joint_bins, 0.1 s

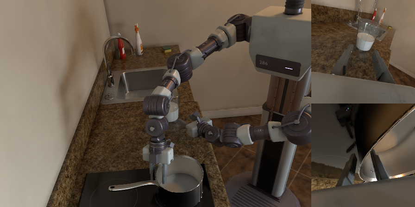R joints 76 18 -89 41 -56 -1 91, 719 -165 971, 31 22 -92, -35 93 10, 38. L joints 55 1 -95 69 -14 28 -134, 390 -293 1022, -27 -95 -17, -96 28 0, 52. Torso joints 886. Camera 1147 329 1757, -57 -62 -54, -69 72 -9

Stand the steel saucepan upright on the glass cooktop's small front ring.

128 128 128 128 128 128 128 96 128 128 128 128 128 128 128 127 128
